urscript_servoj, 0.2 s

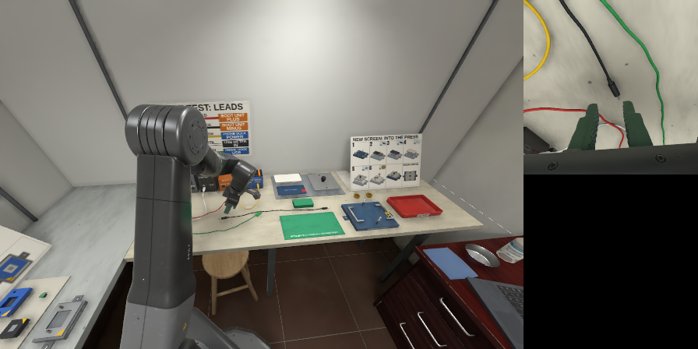R joints 66 43 80 27 61 -107, 296 -458 72, 36 18 -91, -45 89 0, 28. Torso joints 460. Base. Camera -124 -77 666, 43 -68 -60, -85 -53 0
servoj([1.1555, 0.7510, 1.3905, 0.4774, 1.0696, -1.8712])
rq_move(191)
set_torso([0.460])
set_base([0.000, 0.000, 0.0000])

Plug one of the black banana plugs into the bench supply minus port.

servoj([1.1606, 0.7557, 1.3849, 0.4703, 1.0808, -1.8849])
set_base([0.000, 0.000, -0.0006])
